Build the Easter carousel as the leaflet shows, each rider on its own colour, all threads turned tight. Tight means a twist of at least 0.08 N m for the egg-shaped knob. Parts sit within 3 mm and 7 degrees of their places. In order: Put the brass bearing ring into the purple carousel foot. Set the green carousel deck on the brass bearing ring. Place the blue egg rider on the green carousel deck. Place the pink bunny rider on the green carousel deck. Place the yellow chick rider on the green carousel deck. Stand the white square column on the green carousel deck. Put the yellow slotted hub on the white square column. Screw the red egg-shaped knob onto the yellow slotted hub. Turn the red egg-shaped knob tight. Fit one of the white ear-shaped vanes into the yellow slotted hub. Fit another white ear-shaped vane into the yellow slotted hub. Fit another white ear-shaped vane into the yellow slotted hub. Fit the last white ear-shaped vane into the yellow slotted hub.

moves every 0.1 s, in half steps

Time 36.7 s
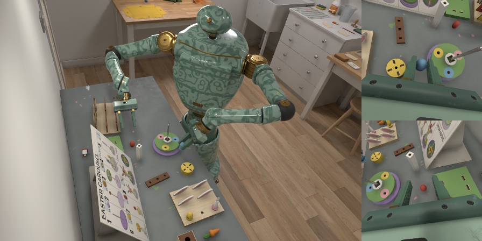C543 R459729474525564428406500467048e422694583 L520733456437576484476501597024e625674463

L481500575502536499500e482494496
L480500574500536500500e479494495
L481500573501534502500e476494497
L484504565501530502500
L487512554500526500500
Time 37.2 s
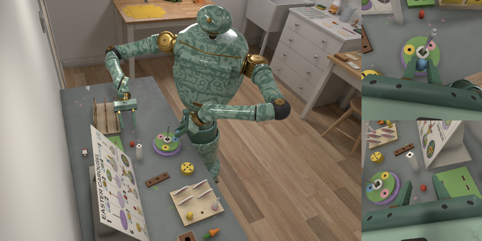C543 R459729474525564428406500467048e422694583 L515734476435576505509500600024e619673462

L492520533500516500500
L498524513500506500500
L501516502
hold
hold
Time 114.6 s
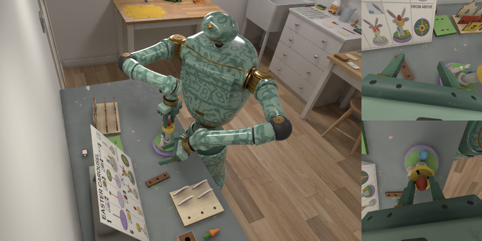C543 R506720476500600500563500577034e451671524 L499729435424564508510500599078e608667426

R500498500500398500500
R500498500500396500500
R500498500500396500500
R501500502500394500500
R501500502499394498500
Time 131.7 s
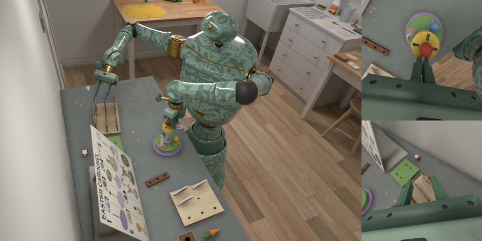C543 R417714508479564426404500527043e445672619 L512720471502600497557501582004e571641442

hold
hold
L501498502498500501513
hold
hold
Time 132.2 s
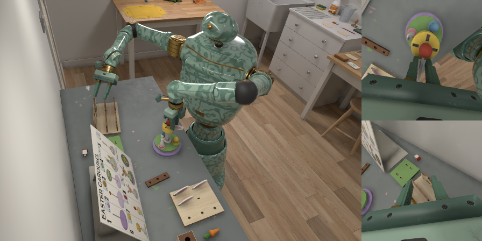C543 R417714508479564426404500527043e445672619 L512721471502600497557502582017e571641442

hold
L500496500
L500482500
L501464497
L503452485500494500500
L504450469502488499500
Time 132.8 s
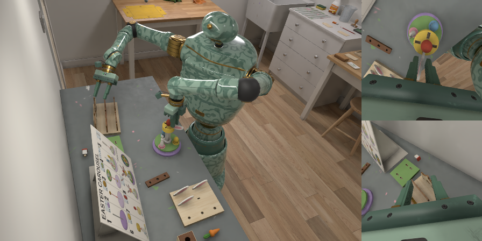C543 R417714508479564426404500527043e445672619 L512714470501600496556502583017e573637443

L506460447502480499500
L508476428500470500500
L510490420500466500500
L511502418500466500510
L509516421501466502500
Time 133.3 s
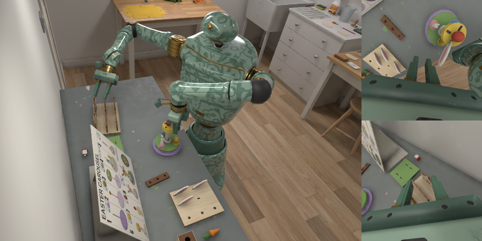C543 R417714508479564426404500527043e445672619 L514708451502600498532501595025e582636439

L508530424501466502500
L509538426498466501500
L509544426498466501500
L509546426500466500500
L509544426500466500500
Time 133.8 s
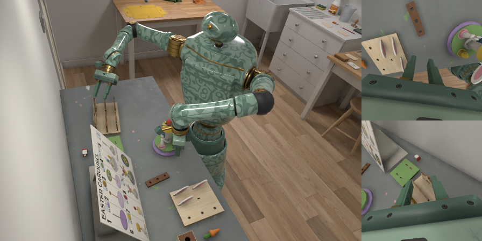C543 R417714508479564426404500527043e445672619 L516719429501600500499500600027e585645434

L509546426498466501500
L510546427498466501500
L510544427498466501500
L508544428499468503500
L506548443499474503500
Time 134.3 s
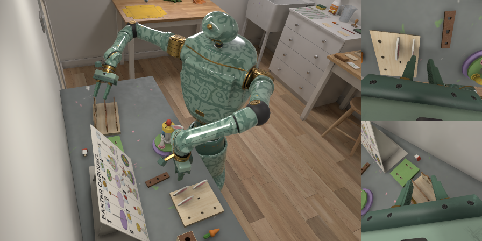C543 R417714508479564426404500527043e445672619 L519732409500600501466500594027e584656431

L505548461498482501500
L501540479498490501500
L499528494
L500514500
hold
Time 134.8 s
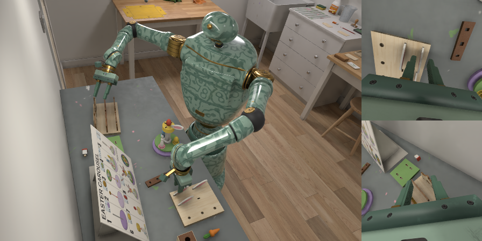C543 R417714508479564426404500527043e445672619 L520741403500600500458500591027e582664431

hold
L501516502
L501534502497500499500
L503544501
L501544502498502501500
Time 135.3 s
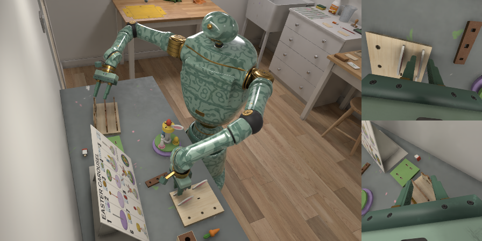C543 R417714508479564426404500527043e445672619 L520748403500600499458501591027e581667431

L502536504
L501524502
hold
hold
L500498500
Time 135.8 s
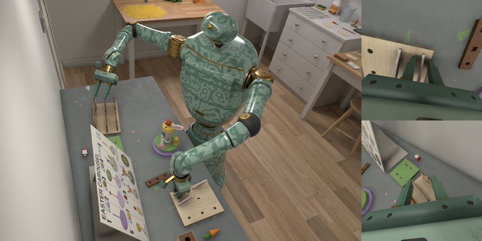C543 R417714508479564426404500527043e445672619 L520754403500600499459501591027e581671431

L500500500500500500473
hold
hold
hold
hold
hold
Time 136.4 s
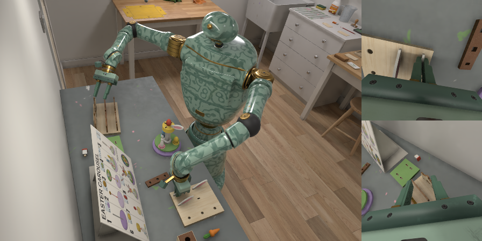C543 R417714508479564426404500527043e445672619 L520754403500600499459501591004e580671432

L500478500
L501456502500498500500
L498440513500488500500
L495436525500480500500
L492446536502472499500
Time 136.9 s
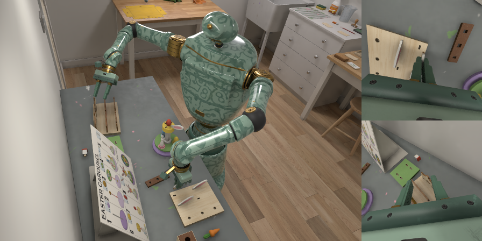C543 R417714508479564426404500527043e445672619 L519740407500600498449501586004e583663431

L491462543502466499500e496464505
L490470546501464497500e497470506
L489470548502462499500e500476504
L488470547502462499500
L488470547502462499500
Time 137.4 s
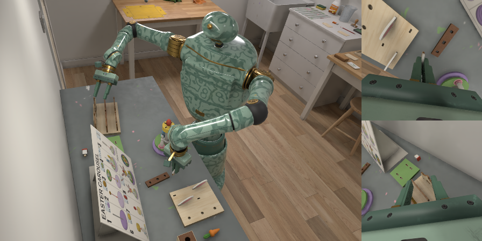C543 R417714508479564426404500527043e445671619 L515732420501600500422501563004e582655432

L488470547502464499500
L490470546502464499500
L490470546502464499500
L488470547500462500500
L488472547499462498500
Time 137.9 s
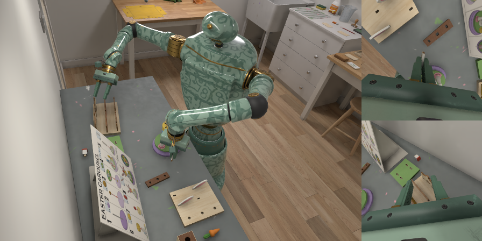C543 R417714508479564426404500527043e445671619 L512724432501600500405500531004e581649434

L490472546502464499500
L490470546502464499500
L490470546502462499500
L488470547502462499500
L488470547500464500500
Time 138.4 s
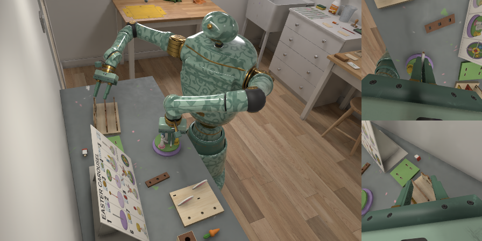C543 R417714508479564426404500527043e445671619 L509716445501600502400501496004e578644437

L488472547500464500500
L488472547502462499500
L488476547502462499500
L488480547501464502500
L487484549501464502500
